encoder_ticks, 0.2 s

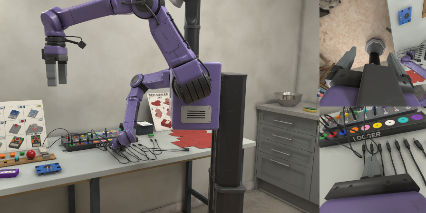R joints 83 45 41 113 -115 -118 14, 424 -369 20, 44 -72 -53, -85 -52 0, 1. L joints 156 0 15 79 22 -93 43, 536 150 429, 0 0 -100, 0 -100 0, 94. Torso joints 832. Base. Camera 177 1139 503, 0 -99 -16, -100 0 1
2995,2561,2513,3330,740,710,2211,1,3821,2043,2222,2946,2295,992,2539,94,832,0,0,2048

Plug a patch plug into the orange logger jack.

2982,2530,2526,3356,804,637,2281,0,3821,2044,2221,2946,2295,993,2538,94,832,0,0,2048
